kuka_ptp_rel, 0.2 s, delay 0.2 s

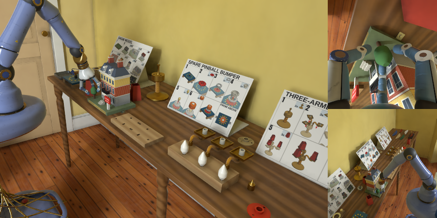R joints -14 27 0 119 -15 16 27, 546 98 77, 29 0 -96, 96 3 29, 48, tips 0 -32 146, 28 16 146, -27 16 147. Torso joints 534. Base. Camera -68 -1307 701, 57 69 -44, 79 -62 4

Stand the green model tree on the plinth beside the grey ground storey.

PTP_REL {A1 0.89, A2 -3.34, A3 1.31, A4 0.07, A5 0.68, A6 3.33, A7 -0.78}
GRIP(50.3)
